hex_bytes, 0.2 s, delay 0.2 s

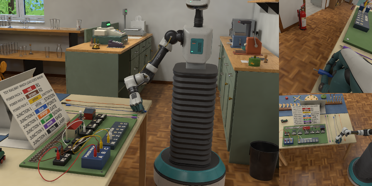R 40 661 1949, 42 91 -4, -7 -1 -100, 1, tips 19 35 105, 19 57 107, 6 45 63, -10 43 56, -22 42 51. Base. Camera 1416, 1 26 96, 100 -2 0

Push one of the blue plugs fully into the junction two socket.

87680168D7FC7F77B9FFF80685B7D48107AC7CE8007F380F7FF7FF80D800800800800800800
